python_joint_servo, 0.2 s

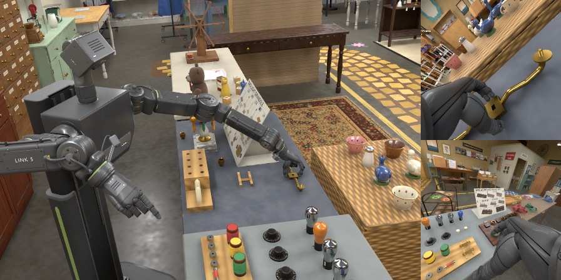R joints 4 112 8 112 100 -49 64, 502 -359 399, 21 44 -87, 90 -44 0, 53, tips 12 -5 104, 12 84 105, 5 37 62, -8 34 55, -18 33 50. L joints 67 46 -91 47 59 -38 51, 645 470 15, 0 0 -100, -87 -50 0, 47, tips 12 -10 105, 20 -69 105, 5 -69 105, -9 -34 55, -18 -33 50. Torso joints 701. Base. Camera 986 -981 961, -39 80 -46, 91 41 -7
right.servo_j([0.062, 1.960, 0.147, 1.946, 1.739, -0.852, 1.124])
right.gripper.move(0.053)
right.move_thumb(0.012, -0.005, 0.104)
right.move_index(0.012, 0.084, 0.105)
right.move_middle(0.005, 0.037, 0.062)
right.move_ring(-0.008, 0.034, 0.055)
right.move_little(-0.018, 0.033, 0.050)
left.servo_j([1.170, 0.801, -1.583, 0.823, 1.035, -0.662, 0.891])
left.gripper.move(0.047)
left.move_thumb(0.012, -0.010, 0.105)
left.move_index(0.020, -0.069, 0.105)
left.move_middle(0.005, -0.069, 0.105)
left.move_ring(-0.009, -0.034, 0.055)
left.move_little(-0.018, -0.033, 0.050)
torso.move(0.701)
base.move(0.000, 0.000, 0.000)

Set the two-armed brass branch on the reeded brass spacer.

right.servo_j([0.062, 1.960, 0.147, 1.946, 1.740, -0.852, 1.124])
right.move_index(0.012, 0.083, 0.105)
right.move_middle(0.005, 0.037, 0.061)
right.move_little(-0.018, 0.033, 0.049)
left.gripper.move(0.038)
left.move_thumb(0.012, -0.013, 0.105)
left.move_index(0.020, -0.064, 0.105)
left.move_middle(0.005, -0.064, 0.105)
